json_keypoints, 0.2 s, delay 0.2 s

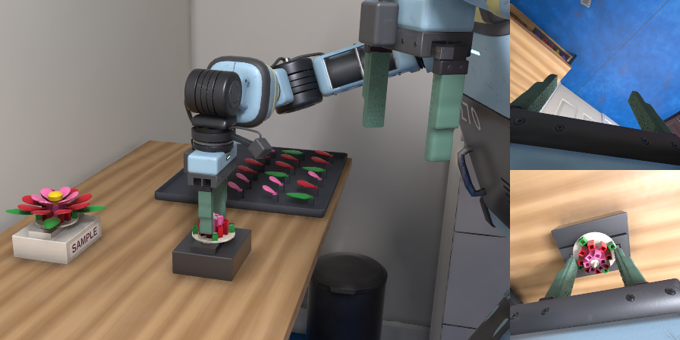R 510 -52 78, 1 0 -100, 28 96 1, 58. L 321 345 331, 1 0 -100, -25 97 0, 110. Base. Camera 475 902 470, -3 -95 -31, -100 3 2
{"right": {"points": [509.5, -52.2, 197.6, 499.5, -89.1, 77.4, 521.0, -14.2, 77.9]}, "left": {"points": [320.0, 345.0, 450.5, 304.8, 408.4, 330.6, 337.1, 282.4, 330.4]}, "base": [0.0, 0.0, 0.000]}

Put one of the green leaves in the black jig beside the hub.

{"right": {"points": [509.0, -52.5, 215.3, 499.3, -89.2, 95.0, 520.8, -14.3, 95.7]}, "left": {"points": [319.7, 344.7, 450.8, 304.6, 408.1, 330.9, 336.9, 282.1, 330.7]}}
